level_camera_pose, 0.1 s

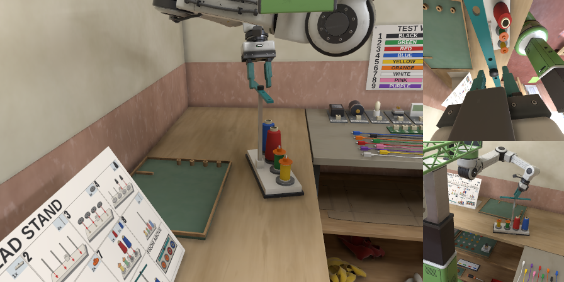R 135 243 1032, 3 92 -39, 100 0 8, 40. Base. Camera 548, -2 38 93, 100 4 0
R534561508503592461600500508040 B500500500

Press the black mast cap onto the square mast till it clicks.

R536557508503592461600500508040
